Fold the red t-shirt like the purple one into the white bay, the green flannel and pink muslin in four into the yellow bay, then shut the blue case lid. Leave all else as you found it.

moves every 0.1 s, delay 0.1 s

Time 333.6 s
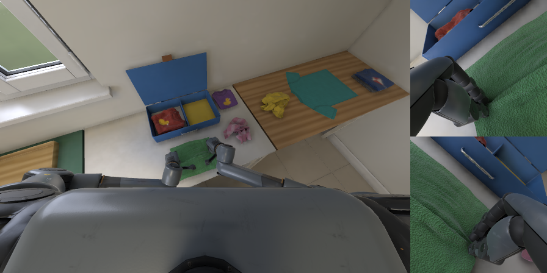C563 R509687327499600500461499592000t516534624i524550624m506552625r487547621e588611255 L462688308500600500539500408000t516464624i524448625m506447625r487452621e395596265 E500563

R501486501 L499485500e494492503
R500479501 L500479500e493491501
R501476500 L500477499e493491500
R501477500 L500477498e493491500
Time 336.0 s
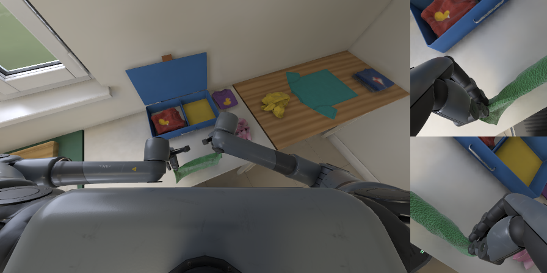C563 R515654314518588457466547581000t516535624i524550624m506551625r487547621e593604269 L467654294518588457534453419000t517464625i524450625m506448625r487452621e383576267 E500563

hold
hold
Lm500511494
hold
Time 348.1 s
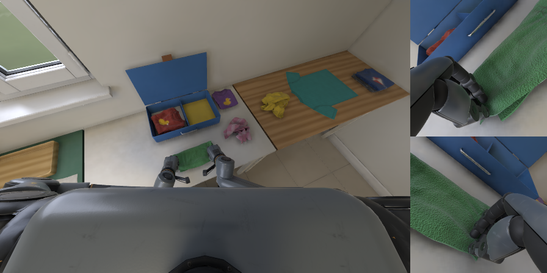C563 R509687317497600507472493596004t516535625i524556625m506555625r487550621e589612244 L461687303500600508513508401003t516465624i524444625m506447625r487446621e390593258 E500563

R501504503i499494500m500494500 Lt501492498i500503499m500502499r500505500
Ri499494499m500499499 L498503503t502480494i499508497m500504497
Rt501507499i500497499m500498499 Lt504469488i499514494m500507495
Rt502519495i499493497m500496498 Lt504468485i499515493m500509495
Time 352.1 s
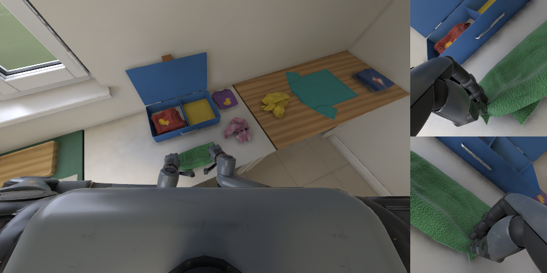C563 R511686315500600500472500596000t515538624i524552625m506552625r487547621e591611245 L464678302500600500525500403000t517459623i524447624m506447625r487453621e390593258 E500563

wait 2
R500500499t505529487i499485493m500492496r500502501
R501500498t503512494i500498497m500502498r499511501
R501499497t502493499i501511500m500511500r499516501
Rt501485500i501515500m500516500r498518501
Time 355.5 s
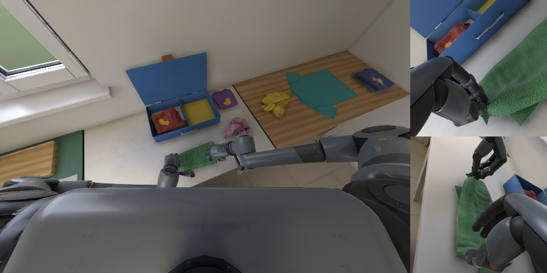C563 R513675309496600500401496514030t517523624i526570624m506570624r485570621e608576285 L464678302500600500525500403000t517459623i524447624m506447625r487453621e390593258 E500563

R500499499500481501500
R499499500500481501500
R500499501500482500500
R500500501500486500500
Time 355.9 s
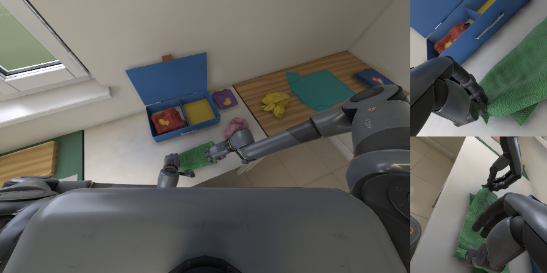C563 R513674308495600500401495485030t517523624i526570624m506570624r485570621e598563302 L464678302500600500525500403000t517459623i524447624m506447625r487453621e390593258 E500563

R500500501500490500500
hold
R500499499499498500500
R500500499
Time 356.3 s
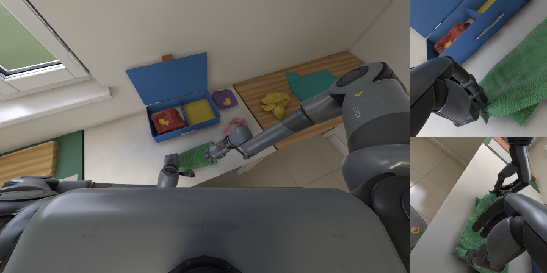C563 R513674309495600499404495473030t517523624i526570624m506570624r485570621e589555310 L464678302500600500525500403000t517459623i524447624m506447625r487453621e391593258 E500563

hold
hold
R497503500
R494506499500499500500
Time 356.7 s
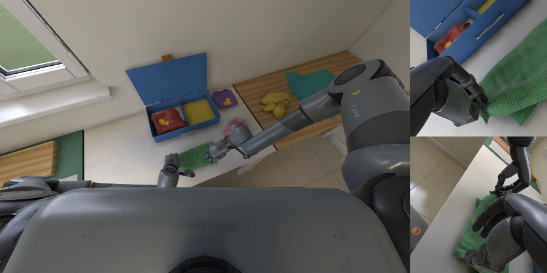C563 R513675309495600498404494472030t517523624i526570624m506570624r485570621e587555311 L464678302500600500525500403000t517459623i524447624m506447625r487453621e390593258 E500563

R492510498500498500500
R491513498500498500500
R492515499500498500500
R495515500501498500500
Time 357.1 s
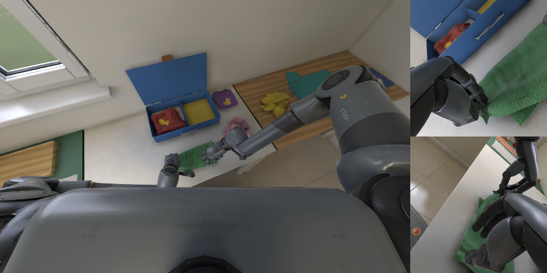C563 R509680308495600498405494470030t517523624i526570624m506570624r485570621e584559312 L464678302500600500525500403000t517459623i524447624m506447625r487453621e390593258 E500563

R498515500501498500500
R499515499
R500513500
R500509500
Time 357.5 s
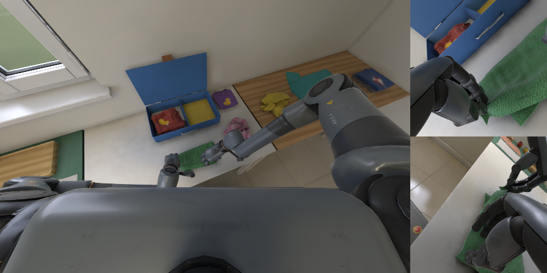C563 R508686308495600499406495468030t517523624i526570624m506570624r485570621e580564312 L464678302500600500525500403000t517459623i524447624m506447625r487453621e390593258 E500563

R500504500
R500502500
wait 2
R500502500t500505500i500496500m500495500r500496500
R499502499
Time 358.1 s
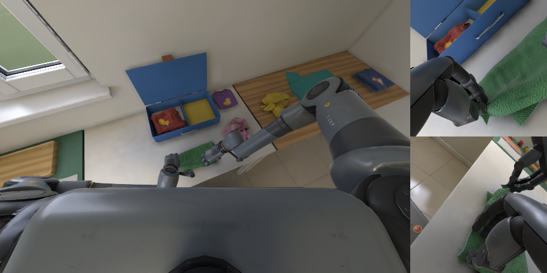C563 R508688308495600499405495468030t517523624i526570624m506570624r485570621e579566312 L464678302500600500525500403000t517459623i524447624m506447625r487453621e390593258 E500563

R498502499i500496500r500496500
R497502499t500505500i500496500m500495500r500495500
R497502499t500505500i500496500m500495500
R498502499t500505500i500496500r500495500
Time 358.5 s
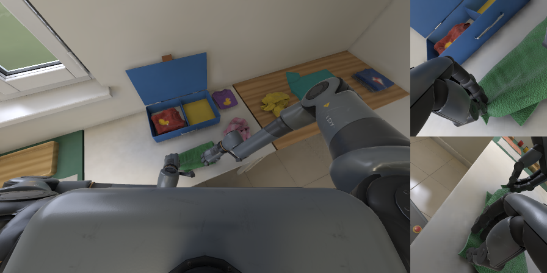C563 R507688308495600499405495468022t517527624i525565625m506564624r486566621e579566312 L464678302500600500525500403000t517459623i524447624m506447625r487453621e390593258 E500563

R498502499t500505500i500495500m500495500r500495500
R498502498t500506500i500495500m500495500r500495500
R498502498t500506500i500495500m500495500r500495500
R498502499t500506500i500495500m500495500r500495500
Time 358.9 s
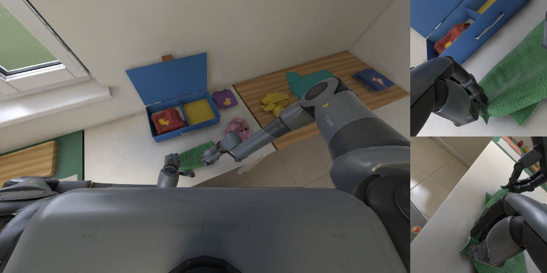C563 R506688308495600499405495468012t516531624i525560625m506559625r486560621e578567312 L464678302500600500525500403000t517459623i524447624m506447625r487453621e390593258 E500563

R498502499t501506500i500495500m500495500r500495500
R498502499t501506500i500495500m500495500r500495500
Rt501507499i499494500m500495500r500494500
Rt501503499i499494499m500494499r501494500
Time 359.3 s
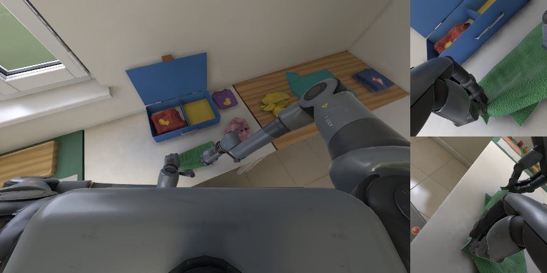C563 R505687307495600499406495468002t516536625i524555625m506554625r487555621e578567312 L464678302500600500525500403000t517459623i524447624m506447625r487453621e390593258 E500563

Rt501505499m500496499r501494499
Rt502518494i499492496m500495497
Rt504530489i499486494m500493496
Rt505538483i498481491m500490494r500499500
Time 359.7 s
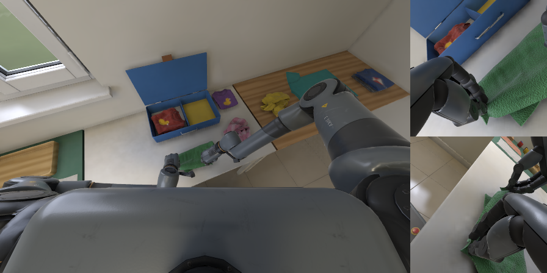C563 R505687307495600499406495468000t516535625i524552625m506552625r487549621e578567312 L464678302500600500525500403000t517459623i524447624m506447625r487453621e391593258 E500563

Rt505536483
hold
hold
R501500500 L499499500
R501497500
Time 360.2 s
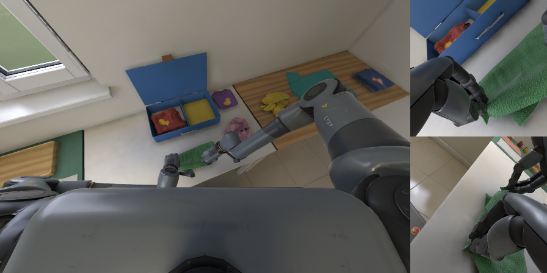C563 R505687307495600499406495468000t516538624i524552625m506554625r487548621e578567312 L464678302500600500525500403000t517459623i524447624m506447625r487453621e390593258 E500563

R501492502 L499498500
R500488503 L499496501
R499487503 L499495501
R499487504500500499500 L499496501
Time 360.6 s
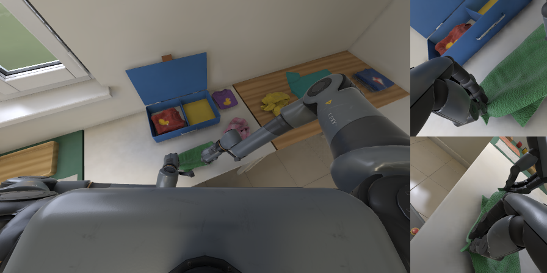C563 R505684308495600499405495468000t516538624i524552625m506554625r487548621e579564312 L464677302500600500525500403000t517459623i524447624m506447625r487453621e390592258 E500563

R499487506500499499500 L499497501
R499488507500499498500 L499496502
R498489508500499498500 L499496502
R497489509500499498500 L499496502
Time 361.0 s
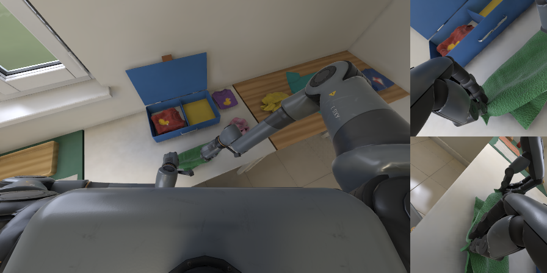C563 R505678311497600499406497467000t516538624i524552625m506554625r487548621e577558315 L463675302500600500525500403000t517459623i524447624m506447625r487453621e389591258 E500563

R497489510501499499500 L499497503
R497489510501499499500 L498497503
R498492509500499498500 L499497502
R497494508 L499497502
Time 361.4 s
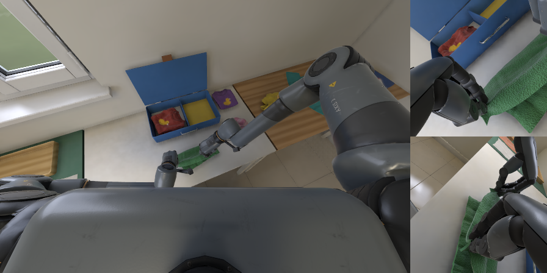C563 R504673315499600500406499465000t516538624i524552625m506554625r487548621e572551317 L462674304500600500525500403000t517459623i524447624m506447625r487453621e388590258 E500563

R498497505
hold
R500500499501499500500
hold
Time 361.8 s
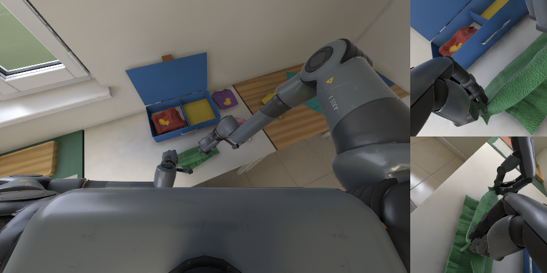C563 R503672317500600500406500465000t516538624i524552625m506554625r487548621e569548318 L462673304500600500525500403000t517459623i524447624m506447625r487453621e388590259 E500563

R500500500500500500500
hold
hold
R499497506 L499499503500499500500
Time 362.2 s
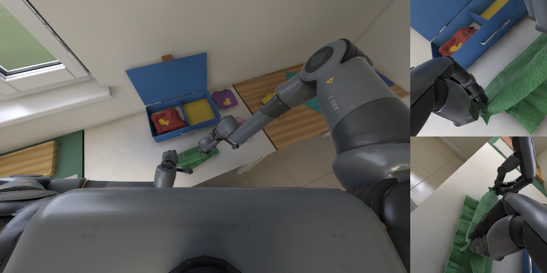C563 R503672317500600500407500464000t516538624i524552625m506554625r487548621e569549318 L462673304500600500525500403000t517459623i524447624m506447625r487453621e388590259 E500563

R497493512500499500500 L499498505500498500500e500498505
R495491518500497500500 L498497507500497500500
R494490522500496500500 L497497509500497500500
R494490522500497500500 L498497509500497500500
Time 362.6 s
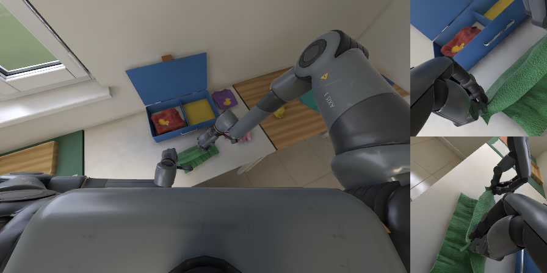C563 R501670323500600500408500462000t516538624i524552625m506554625r487548621e564545319 L461672306500600500529500404000t517459623i524447624m506447625r487453621e388589260 E500563

R496492520500497500500 L499497507500496500500
R498494517500496500500e490497501 L500498505500496500500
R499495515500496500500e495500501 L500499505500497500500
R500497513500497500500e496503500 L500499504500497500500
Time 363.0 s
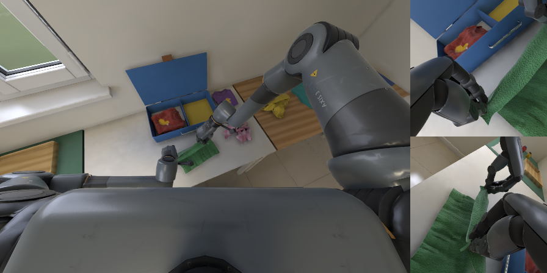C563 R500666331500600500410500456000t516539624i524552625m506554625r487548621e557542320 L461671310500600500534500406000t516459623i524447624m506447625r487453621e389590261 E500563

R500498511500497500500e499504500 L500499503500496500500
R501499509500497500500e500504500 L500500502500496500500e501503500
R502498507501497500500e500503500 L501500501500497501500e504503502
R503499505501497499500e501502500 L501500501500497501500
